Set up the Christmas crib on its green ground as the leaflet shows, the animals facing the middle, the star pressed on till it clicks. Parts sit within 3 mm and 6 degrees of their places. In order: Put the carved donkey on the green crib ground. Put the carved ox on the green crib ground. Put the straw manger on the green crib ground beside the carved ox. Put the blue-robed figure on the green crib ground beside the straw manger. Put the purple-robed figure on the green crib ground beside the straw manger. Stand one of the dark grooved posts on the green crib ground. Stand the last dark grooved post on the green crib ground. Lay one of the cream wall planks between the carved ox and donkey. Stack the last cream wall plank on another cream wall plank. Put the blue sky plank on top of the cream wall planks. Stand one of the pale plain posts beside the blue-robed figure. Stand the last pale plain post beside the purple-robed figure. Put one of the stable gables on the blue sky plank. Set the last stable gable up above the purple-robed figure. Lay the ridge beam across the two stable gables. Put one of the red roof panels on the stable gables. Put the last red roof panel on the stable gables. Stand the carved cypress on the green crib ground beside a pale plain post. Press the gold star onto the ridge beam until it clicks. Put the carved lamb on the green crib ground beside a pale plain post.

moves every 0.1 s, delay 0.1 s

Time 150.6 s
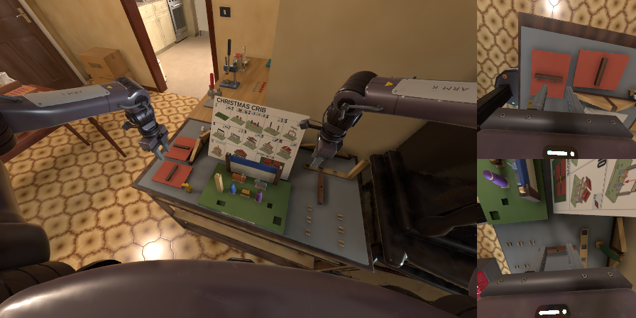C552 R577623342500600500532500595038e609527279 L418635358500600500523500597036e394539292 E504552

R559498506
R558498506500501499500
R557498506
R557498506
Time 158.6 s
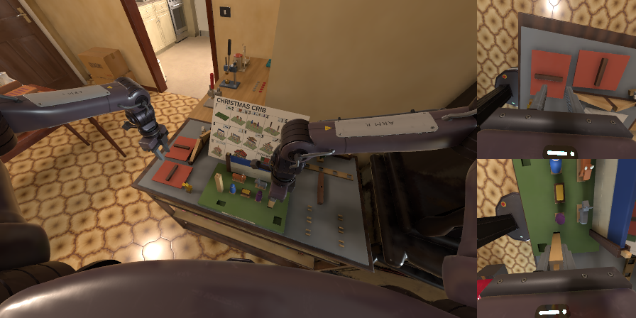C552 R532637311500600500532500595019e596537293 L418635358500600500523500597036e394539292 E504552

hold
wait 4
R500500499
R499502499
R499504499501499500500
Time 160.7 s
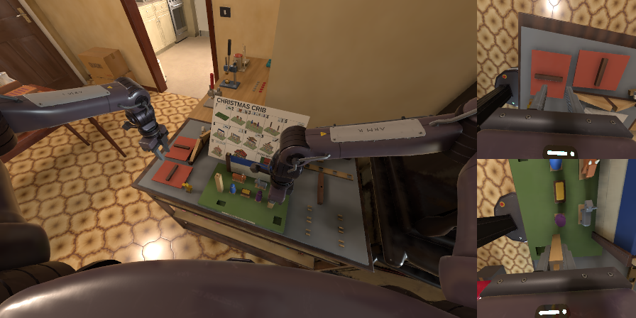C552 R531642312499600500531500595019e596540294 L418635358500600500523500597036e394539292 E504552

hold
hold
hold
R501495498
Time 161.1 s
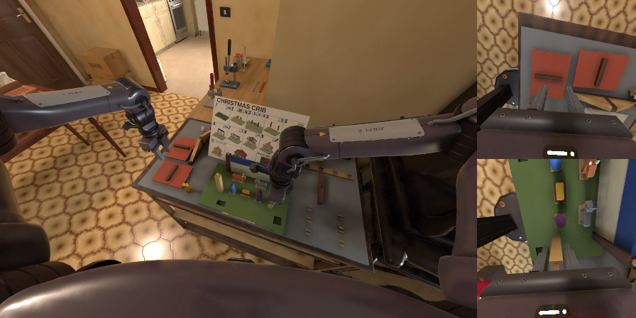C552 R531642312499600500531500595028e596540294 L418635358500600500523500597036e394539292 E504552

R501487498
R501478499
R501470499
R504467499500499500500e504480492
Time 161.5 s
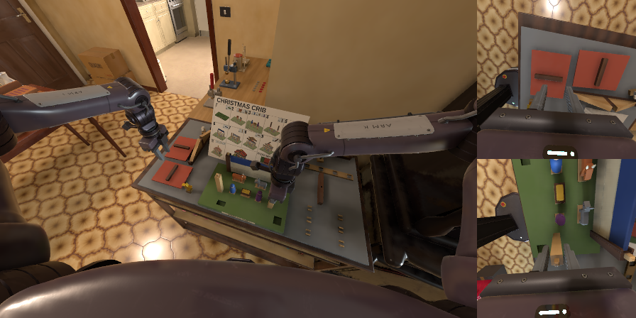C552 R531635312499600500531500595028e597536292 L418635358500600500523500597036e394539292 E504552

R509468499500496500500e503473489
R518469501500490499500e509473484
R529469502500484499500e518478477
R535472503500481500500e522485473
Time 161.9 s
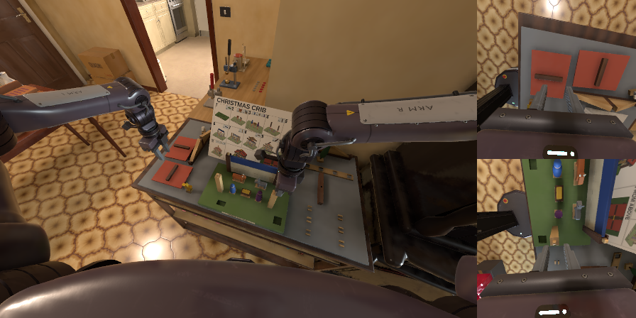C552 R537621312500600500520500598028e603525284 L418635358501600500523500597036e394539292 E504552

R534476503500481500500e517484474
R529480502500485500500e511484478
R523483502500489499500e508490484
R517487501500492499500e506496489
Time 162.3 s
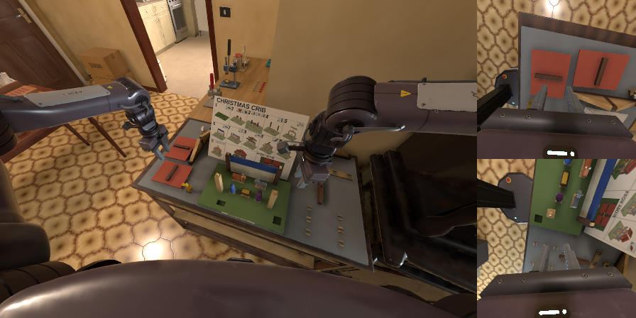C552 R550611314499600500495500600028e610519273 L418635358500600500523500597036e394539292 E504552

R512492500500496499500e503498494
R507495500500498500500
hold
hold
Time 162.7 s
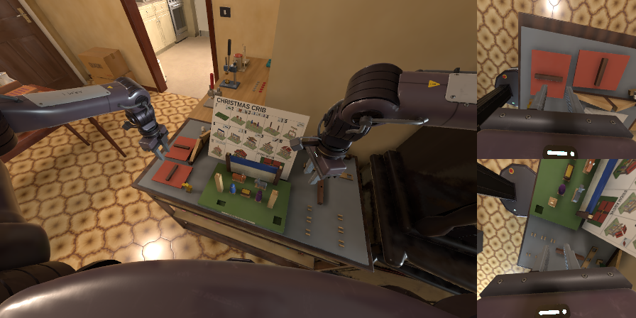C552 R555608315500600500488500599028e612519270 L418635358500600500523500597036e394539292 E504552

hold
hold
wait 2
B500500501
B499499508
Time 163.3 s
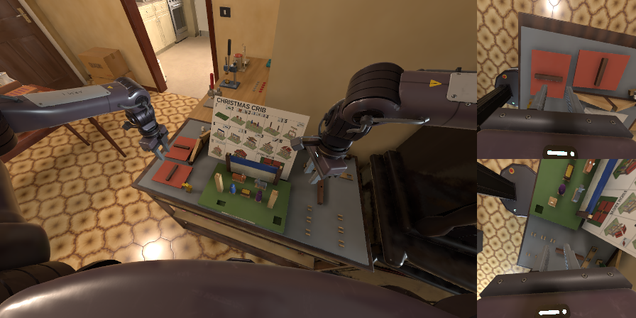C552 R555608315500600500488500599028e612518271 L418635358500600500523500597036e394539292 E504552

B498496520
B497493534
B497491547
B496489558
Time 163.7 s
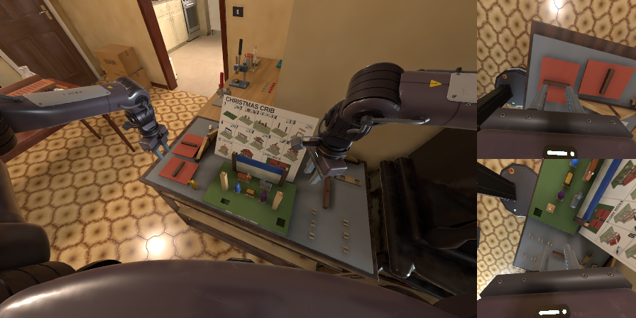C552 R555608315500600500488500599028e612518270 L418635358500600500523500597036e394539292 E504552

B495488565
B495487569
B495487571
B495487570
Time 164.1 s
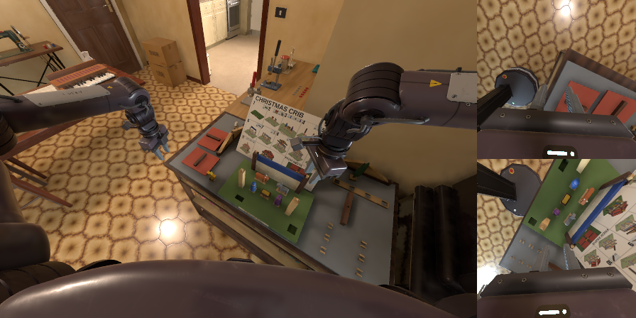C552 R555608315500600500488500599028e612518271 L418635358500600500523500597036e394539292 E504552

B495488565
B496489557
B496491547
B497493534
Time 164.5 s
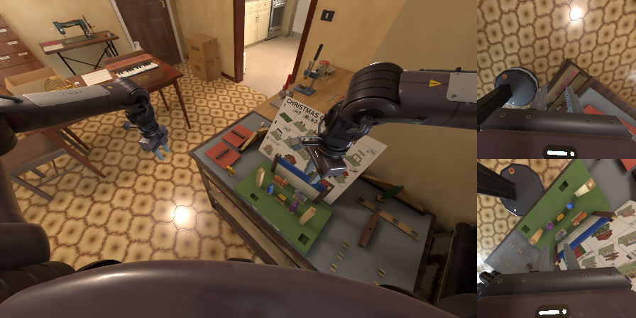C552 R555608315500600500488500599028e612518269 L418635358501600500523500597036e395539295 E504552

B499496520
hold
hold
hold
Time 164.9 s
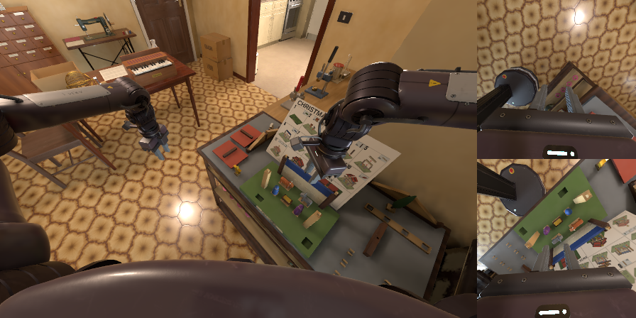C552 R555608315500600500488500599028e611518271 L418635358501600500523500597036e394539292 E504552

hold
hold
E496500
E476498
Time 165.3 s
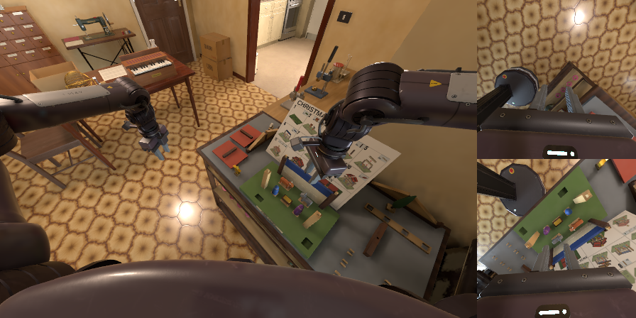C552 R555608315500600500488500599028e611518271 L418635358500600500523500597036e394539292 E504552

E448496
E425494
E422493
E442495
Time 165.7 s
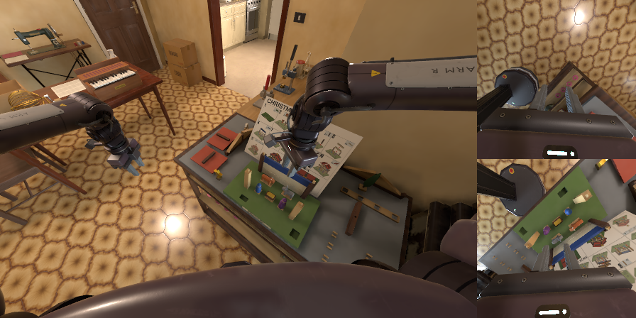C551 R530608326500600500462500593028e597519299 L387636331500600500496500600036e381539261 E489551

hold
L501499499
hold
hold
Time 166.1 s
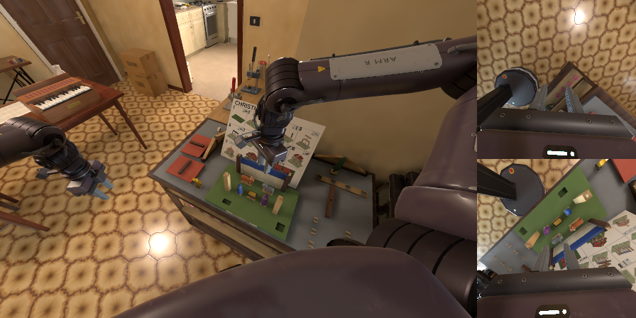C550 R520608329500600500452500588028e589519309 L377636318500600500485500599036e379540248 E482550

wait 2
R509498504501502500500
R518496510501504501508
R529494517502507501500
R538493523502509501500
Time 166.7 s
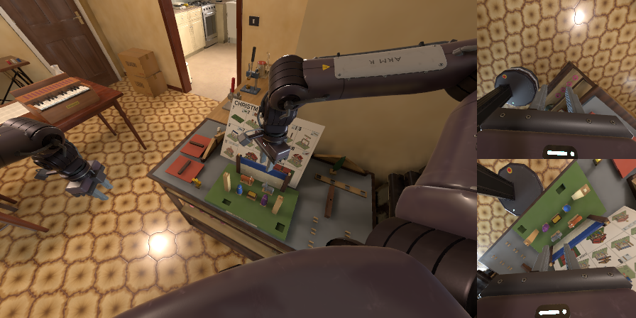C550 R525607332499600501456498590028e595521306 L377636318501600500485500599036e379540248 E482550

R545491527503511502500e526510482
R549490529503512502500
R549490530503512502500
R549490531503512501500e516510486
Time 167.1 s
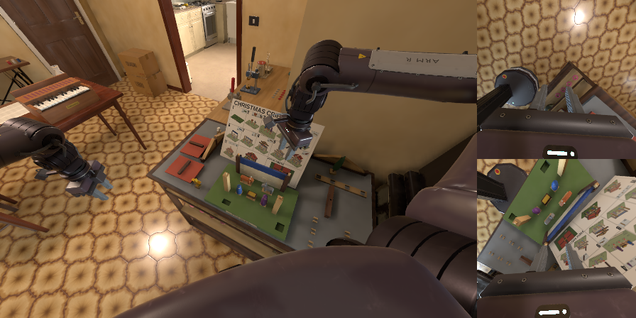C550 R544603345496600505472494596036e607528297 L377636318500600500485500599036e378540248 E482550

R549490531503512501500e511504488
R549489530503512502500e509502489
R549489531504512502500e505499492
R548490530504512502500e502498496
